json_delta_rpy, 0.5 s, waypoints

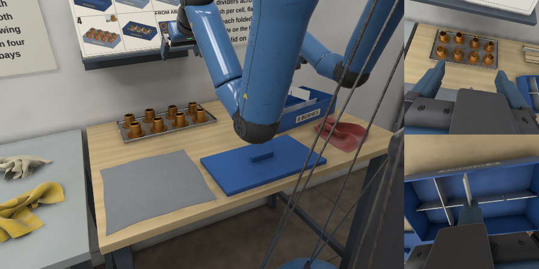R 470 -329 125, 1 0 -100, -5 -100 0, 2. L 514 156 338, 72 -19 -67, -25 -97 0, 94. Base. Camera -217 606 500, 72 -51 -47, -60 -80 -5

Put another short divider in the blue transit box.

{"right": {"position": {"x": -6.9, "y": -1.0, "z": -9.5}, "rotation": {"roll": -0.1, "pitch": 0.5, "yaw": -2.6}, "grip": 0.00}, "left": {"position": {"x": 0.2, "y": 0.0, "z": -0.1}}, "base": {"forward": 0.2, "left": 0.1, "turn_left": 0.0}}
